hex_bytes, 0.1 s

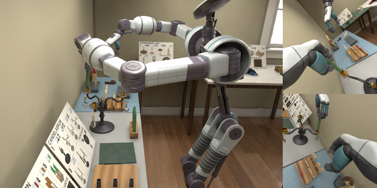R -198 482 1919, 1 100 0, -81 0 -59, 50, tips 21 23 153, 30 93 154, 6 93 155. L -317 485 1606, -13 97 19, 6 20 -98, 11, tips 21 -42 153, 33 -74 155, 9 -73 154. Base. Camera 1653, 2 37 93, 100 -4 0

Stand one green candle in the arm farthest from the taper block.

80080080080080080094980080080080080080080080080080680D83580B8037FFFFF800800800800800800800800800800800800
